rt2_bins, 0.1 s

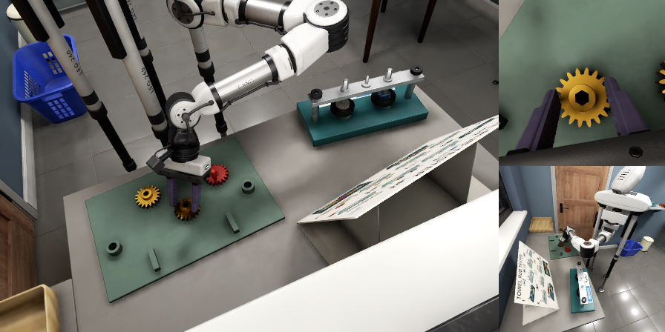R 394 -434 860, 5 -49 -87, -100 -8 -1, 45. Camera 770 -746 1580, -31 51 -80, 91 39 -10

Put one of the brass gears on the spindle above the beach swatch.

0 128 128 128 128 128 128 242
